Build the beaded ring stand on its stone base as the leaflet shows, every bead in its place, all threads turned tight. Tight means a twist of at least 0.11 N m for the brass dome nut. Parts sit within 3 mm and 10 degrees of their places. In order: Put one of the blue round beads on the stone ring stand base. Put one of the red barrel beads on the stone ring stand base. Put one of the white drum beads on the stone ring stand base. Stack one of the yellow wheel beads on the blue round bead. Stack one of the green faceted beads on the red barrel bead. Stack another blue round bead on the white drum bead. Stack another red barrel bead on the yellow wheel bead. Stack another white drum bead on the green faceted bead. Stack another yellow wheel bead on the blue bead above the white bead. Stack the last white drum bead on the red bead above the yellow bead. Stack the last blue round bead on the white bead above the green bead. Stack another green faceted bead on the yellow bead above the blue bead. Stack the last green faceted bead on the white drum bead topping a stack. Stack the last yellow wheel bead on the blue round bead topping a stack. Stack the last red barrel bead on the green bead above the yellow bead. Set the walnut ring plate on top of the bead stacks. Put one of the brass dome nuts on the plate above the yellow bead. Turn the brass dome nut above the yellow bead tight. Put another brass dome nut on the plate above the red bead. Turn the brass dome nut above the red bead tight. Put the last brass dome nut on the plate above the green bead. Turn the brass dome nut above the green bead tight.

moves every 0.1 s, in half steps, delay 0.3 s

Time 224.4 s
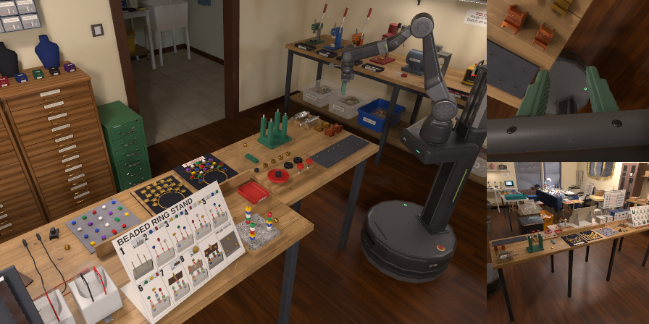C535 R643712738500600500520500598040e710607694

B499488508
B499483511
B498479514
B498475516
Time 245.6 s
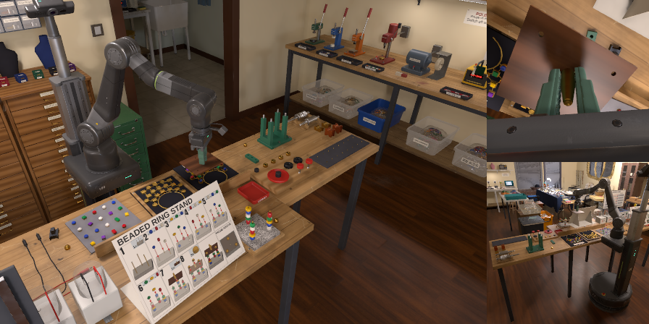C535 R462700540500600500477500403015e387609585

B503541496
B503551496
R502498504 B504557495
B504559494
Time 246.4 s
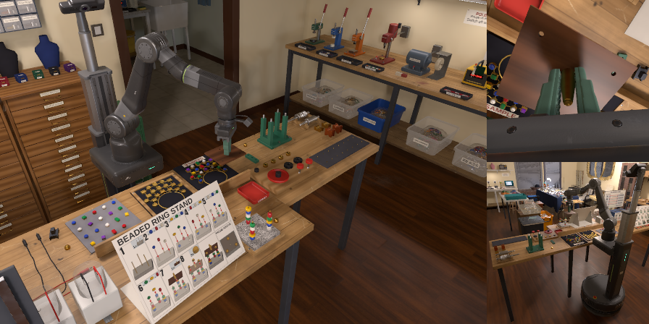C535 R492700562500600500475500403015e416609607

B502526498
B500512498
hold
hold
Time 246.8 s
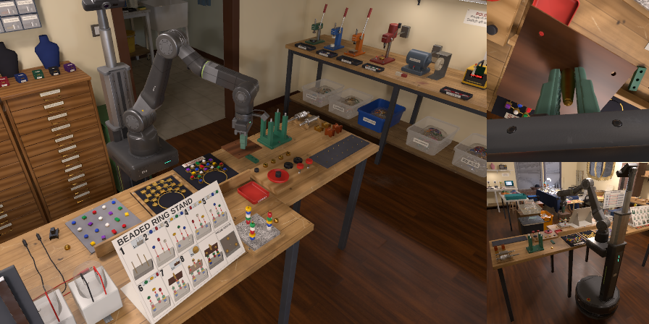C535 R503700569500600499474499403015e429609617

hold
hold
hold
hold
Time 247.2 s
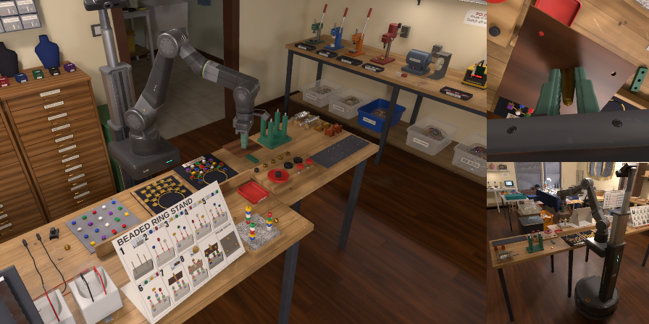C535 R502700569500600500474500403015e429609617

hold
R508512481
R519526458
R529542437
R536550423
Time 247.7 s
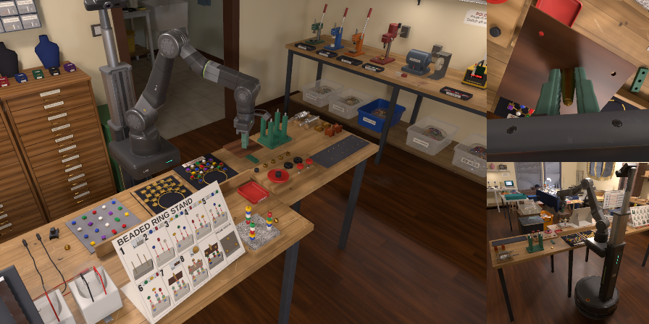C535 R503701568500600499474499403015e431610616

R539554418
R537552417
R531542433
R523530452
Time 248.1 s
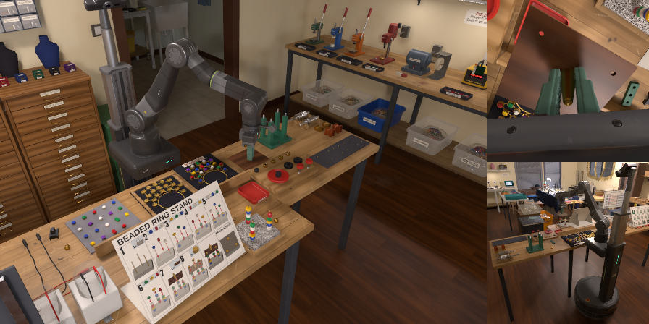C535 R510710554499600500474500403015e443621605

R509514475
R501502492
hold
R498498502
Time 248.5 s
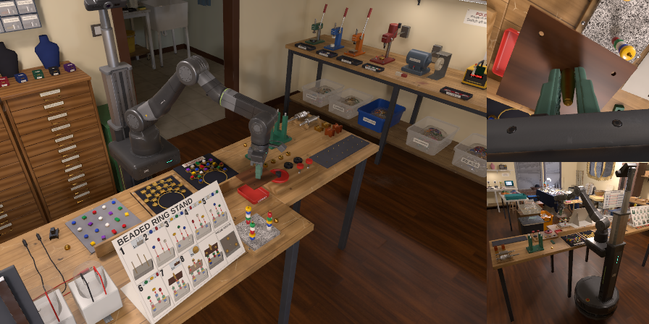C535 R517720541500600500474500403015e450631598

R496500498
R496504479
R493508455
R491516431
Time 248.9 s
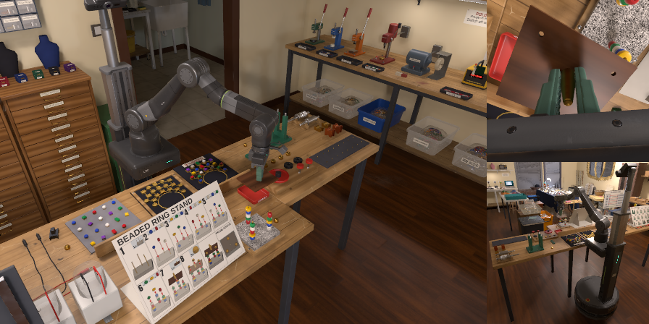C535 R517720540500600500474500403015e450631597

R489520412
R488524404
R490526408
R491532435
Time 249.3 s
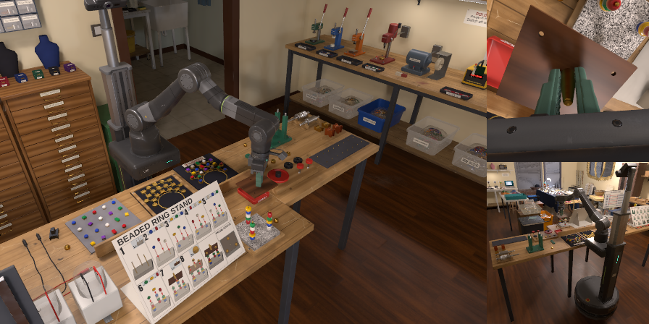C535 R516723528500600500474500403015e452640588

R494536463
R496522485
R498506498
hold
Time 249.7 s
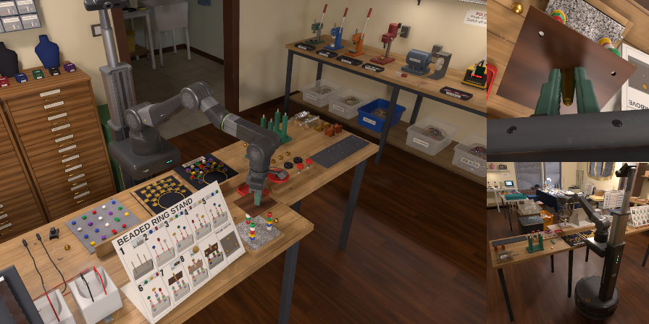C535 R514730511500600500474500403015e454652579

hold
R498498502
hold
R498500502
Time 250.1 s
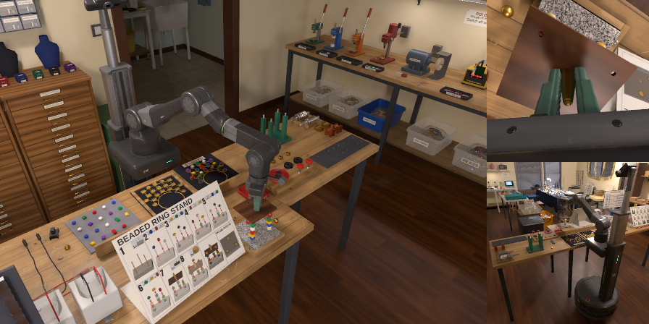C535 R514732510500600500474500403015e454653578

R498504502
R498508502
R498508502500498500500
R498508502
R498506502
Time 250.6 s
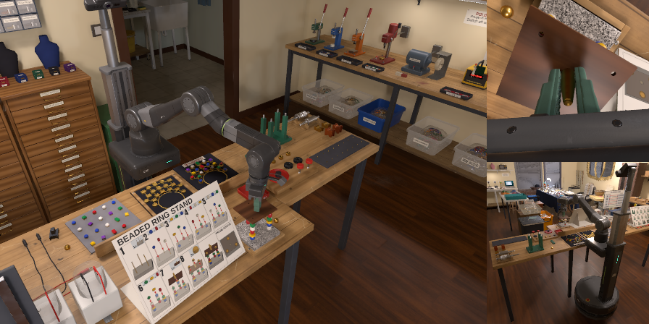C535 R514734510500600500474500403015e454653578

R498506502
R498506502
R498506500
R498506500
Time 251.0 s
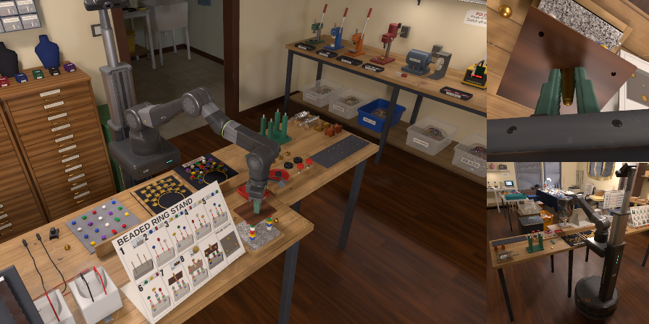C535 R514736510500600500475500403015e455654578

R498506502
R498504502
hold
hold
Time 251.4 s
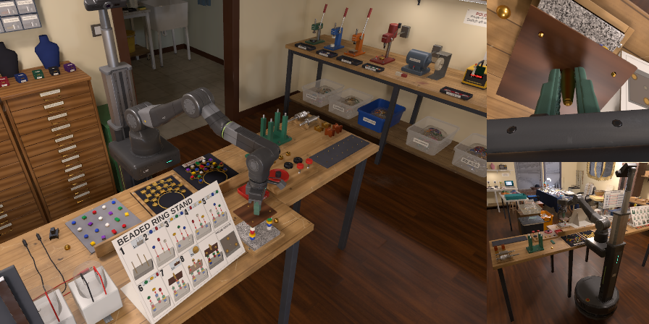C535 R514737510500600500475500403015e455655578

R498502502500500500510
hold
hold
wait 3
R498486500
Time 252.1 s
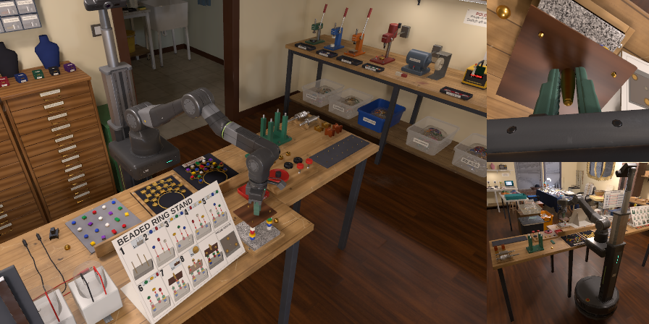C535 R514738510500600500475500403025e455655578

R498460500
R501436506500510500505
R512422519500528500500
R528430535500550500500
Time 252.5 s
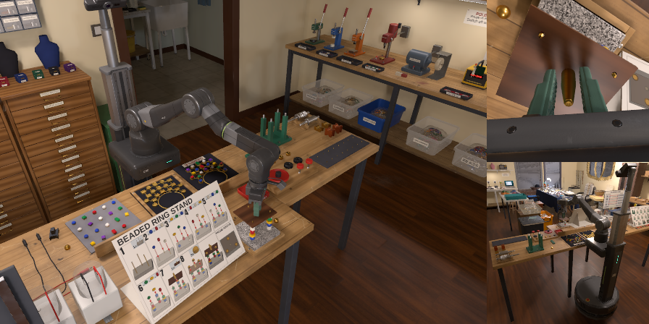C535 R514734510500600500475500403025e455654578

R545454553500576500500
R554482562500594500500
R552508564500598498500
R544532557500600498500
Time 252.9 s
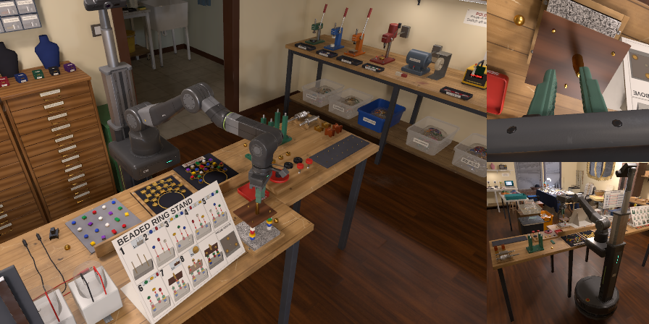C535 R519721515500600500448500415030e456650583

R537550548500600500500
R531566533502600500500
R520574516500600498500
R510578501500600498500
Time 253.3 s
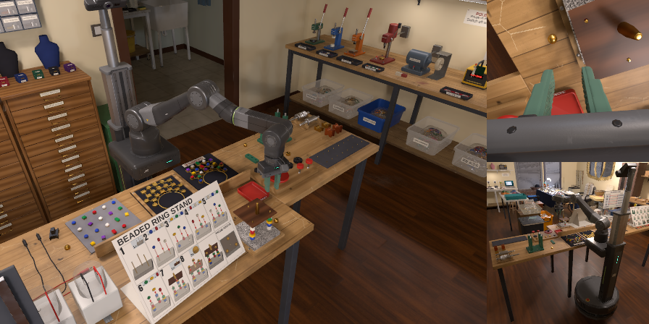C535 R530725529500600499403500475030e462653590

R503582494500598498500
R501580490500584500500
R501566494500552500500
R498546496500522498500
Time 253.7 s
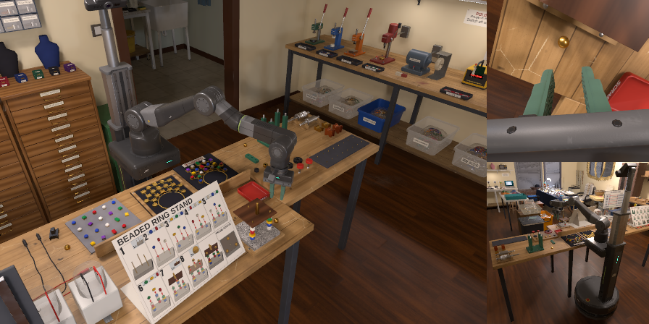C535 R535744531500600500418500557030e466662589

R498518500500508498500
hold
hold
hold
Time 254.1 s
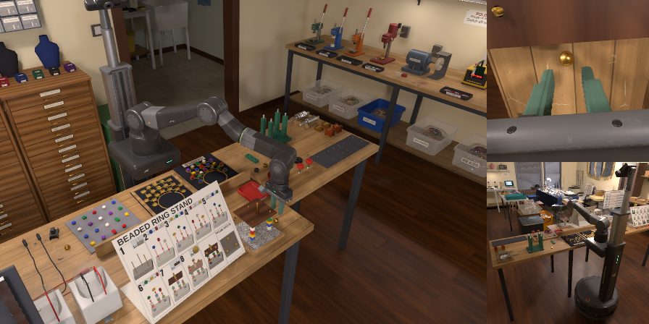C535 R535755530500600500435500576030e468668587

R500516500
R502534502
R502540502
R502534502
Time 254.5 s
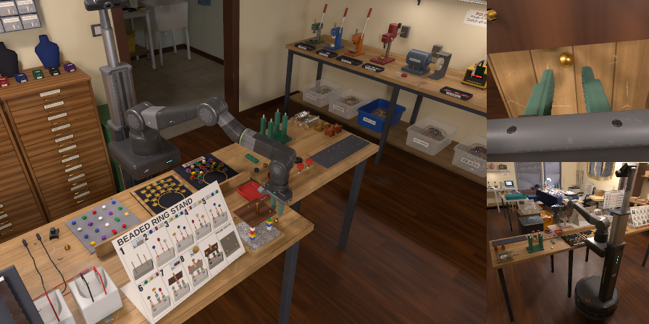C535 R536757530500600500435500576030e468669587

R500532502
R498528502498498500483
R496516502
R498504500
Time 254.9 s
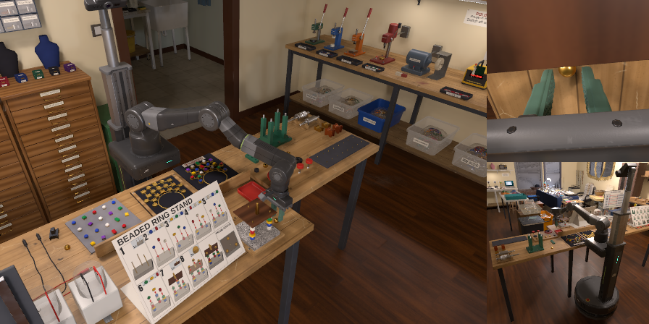C535 R536765530500600501435500576030e470675587

hold
R498492500
R496466502500502500493
R496434502500498500504
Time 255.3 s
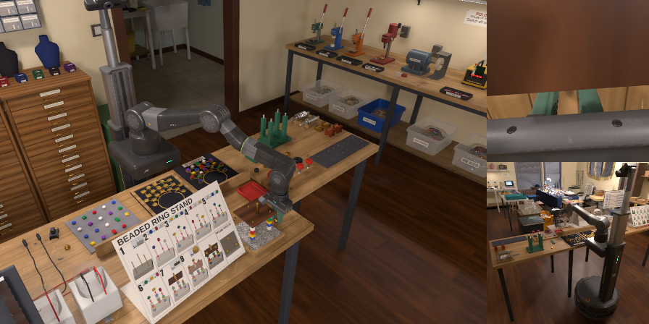C535 R537768530500600500434500575019e470676587

R496412502500484498500
R494408501500468500500
R492426501500436500500
R492448503500406500500
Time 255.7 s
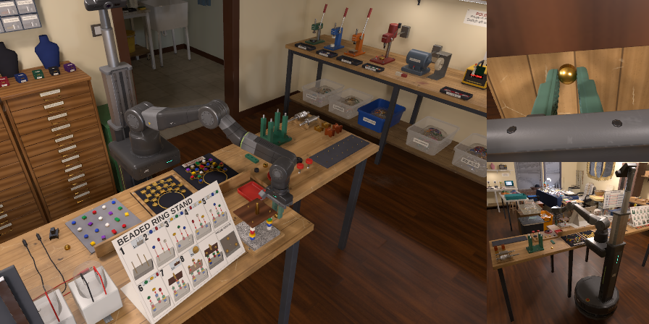C535 R536755531500600500431501572019e468668588

R490458503500392502500
R488458503500390502500
R488460501500390500500
R486464499500392500500
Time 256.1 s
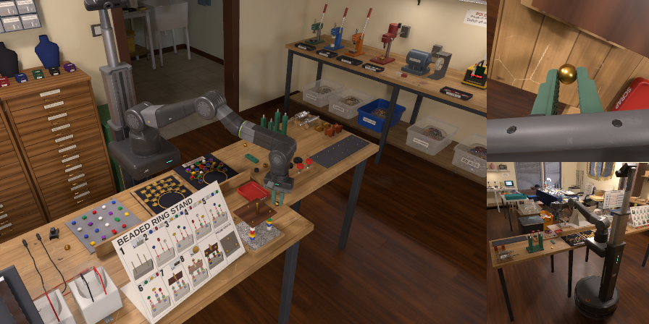C535 R535742531500600499401500516019e466660589

R484470498500392500500
R484472498500390500500
R480472496500390502500
R475474493500392502500
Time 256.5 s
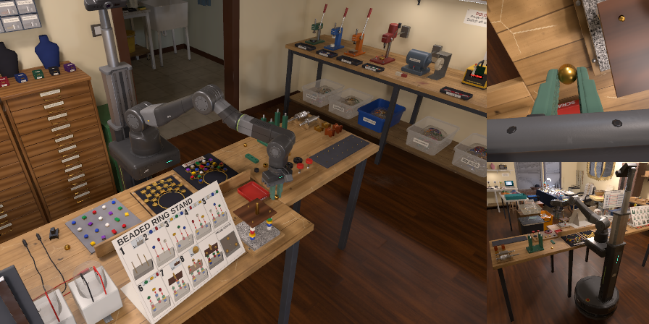C535 R532735531500600500423500437019e463655589

R471476491500392500500
R467478486500390500500
R465482484500390500500
R463488484500390500500
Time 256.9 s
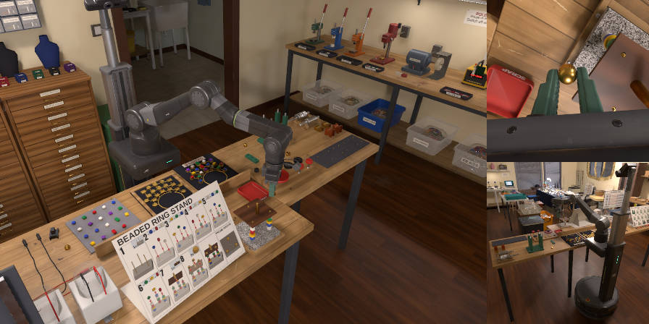C535 R528730529500600500496500400019e460650589

R461492484500390500500
R460494484500390500500
R460494482500390500500
R460496482500390500500
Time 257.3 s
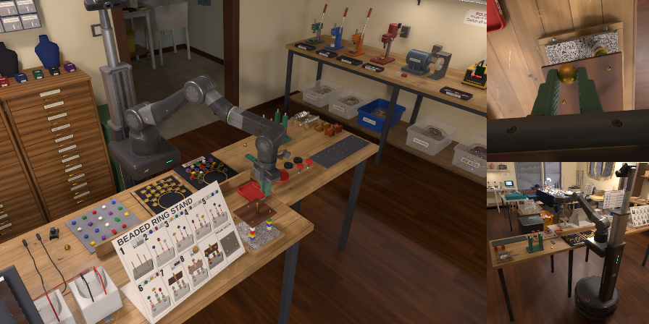C535 R520727525500600500572500431019e455644588

R460496482500390500500
R462494482498394500500
R467496484500412500500
R475498489500432500500
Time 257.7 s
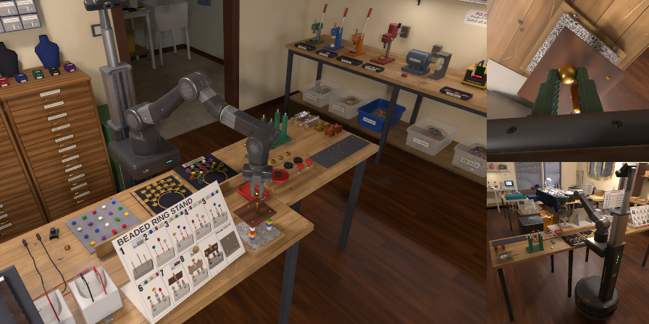C535 R512726521500600500600500509019e451640586

R487498495500462500500
R494496499500488500500
hold
hold
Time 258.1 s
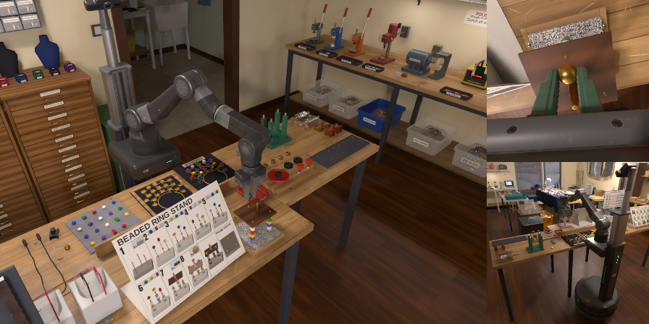C535 R507726518500600500582500557019e448638585

R498524502
R498548500
R498548500
R498532502
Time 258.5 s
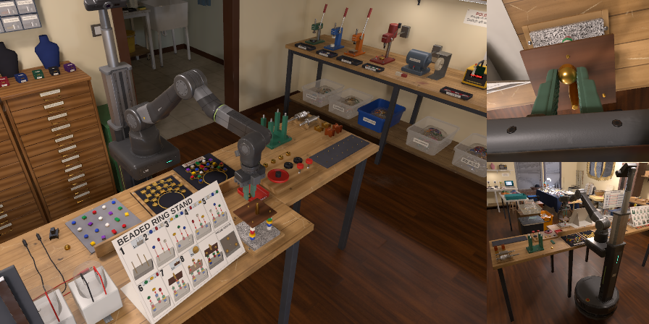C535 R506728519500600500582500558019e448639584

R498520502
R498512502500508498500
R496504500500548498500
R494500499500592500500
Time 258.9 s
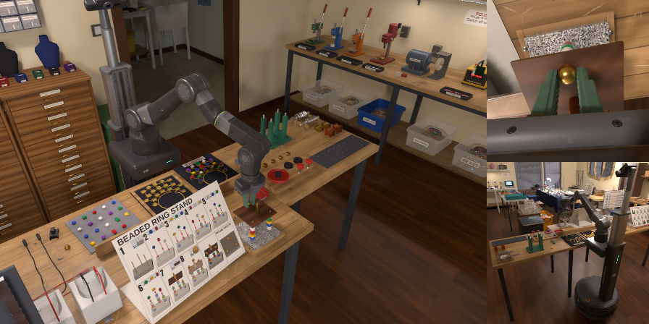C535 R506737518500600500582500558019e450642583

R494500499500612500500
R494500501500616500500
R494500501500616500500
R494500503500614500500
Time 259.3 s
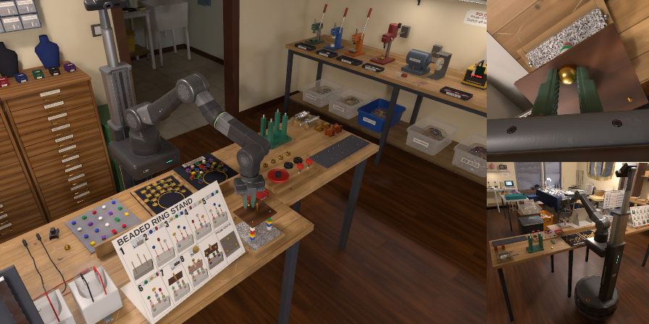C535 R506737518500600500600500502019e450642583

R494500503500614500500
R496500504500616500500
R495500506500616500500
R497500506500616500500
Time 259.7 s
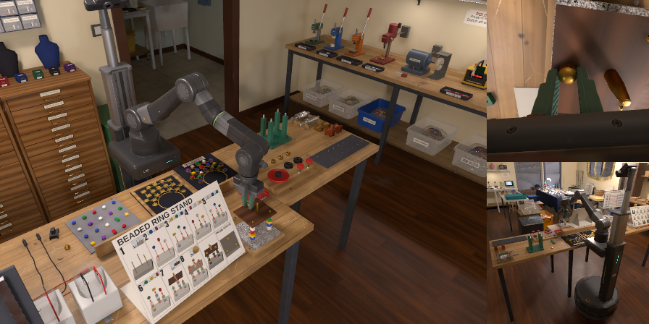C535 R505737519500600500565500424019e449641583

R498500504502616500500
R500500504500614498500
R500500504500614500500
R500500504500616500500
